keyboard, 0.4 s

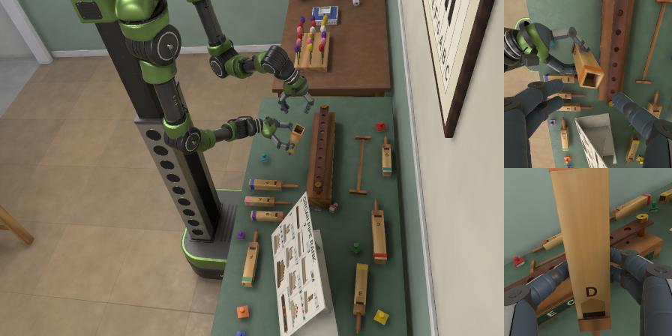R -14 1304 1243, 84 33 -43, -51 20 -84, 33, tips 0 -24 144, 12 26 146, -12 26 146. L 9 1107 1215, -4 100 4, 97 5 -25, 57, tips 0 38 145, 12 -37 146, -12 -37 146. Base. Camera 1481, -11 76 64, 99 14 0

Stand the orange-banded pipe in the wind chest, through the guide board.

R> d8 r40 s13 k11 q9 l8 x15
